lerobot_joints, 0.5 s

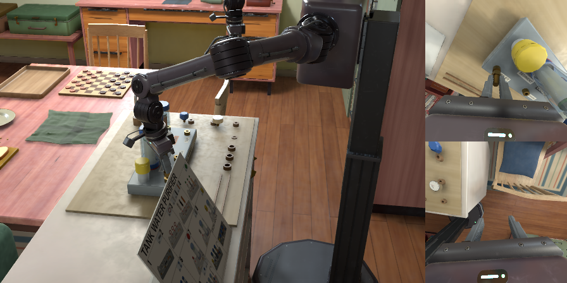R joints 122 60 -125 103 -79 13 105, 469 -334 227, 0 0 -100, 42 -91 0, 55. L joints 102 60 -128 80 -69 22 -26, 456 413 101, -16 -15 -98, 72 -69 -1, 13. Torso joints 839. Base. Camera -101 1613 922, 28 -83 -49, -95 -32 0
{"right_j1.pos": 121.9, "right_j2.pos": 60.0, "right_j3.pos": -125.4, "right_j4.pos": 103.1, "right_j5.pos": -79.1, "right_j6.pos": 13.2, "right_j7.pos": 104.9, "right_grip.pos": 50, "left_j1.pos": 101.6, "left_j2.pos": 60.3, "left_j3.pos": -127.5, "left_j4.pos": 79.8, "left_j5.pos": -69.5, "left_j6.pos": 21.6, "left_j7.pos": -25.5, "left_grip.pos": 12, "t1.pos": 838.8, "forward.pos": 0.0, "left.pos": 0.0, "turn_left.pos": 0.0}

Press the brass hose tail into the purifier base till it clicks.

{"right_j1.pos": 121.9, "right_j2.pos": 59.9, "right_j3.pos": -125.3, "right_j4.pos": 103.1, "right_j5.pos": -79.2, "right_j6.pos": 13.3, "right_j7.pos": 104.9, "right_grip.pos": 50, "left_j1.pos": 100.1, "left_j2.pos": 60.3, "left_j3.pos": -126.9, "left_j4.pos": 79.4, "left_j5.pos": -68.6, "left_j6.pos": 21.1, "left_j7.pos": -25.5, "left_grip.pos": 0, "t1.pos": 838.0, "forward.pos": 0.0, "left.pos": 0.0, "turn_left.pos": 0.0}
